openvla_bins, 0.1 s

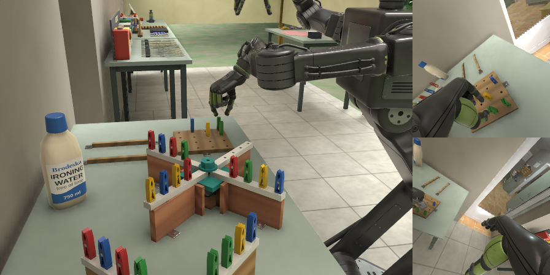R 176 -467 1368, 0 93 37, -100 0 2, 96, tips 15 -12 123, 21 106 124, 4 106 125, -13 107 122, -28 104 102. L 49 -82 1189, -1 92 38, 98 -7 19, 10, tips 15 -29 124, 15 -64 126, 7 -43 74, -10 -40 66, -22 -39 60. Base. Camera 464, 0 -93 -38

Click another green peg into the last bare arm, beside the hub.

128 128 128 128 128 128 255 128 128 128 128 128 128 128 128 128 128 128 128 128 128 128 128 129 129 128 128 128 27 128 128 128 128 128 128 128 128 128 128 128 128 128 128 128 128 128 128
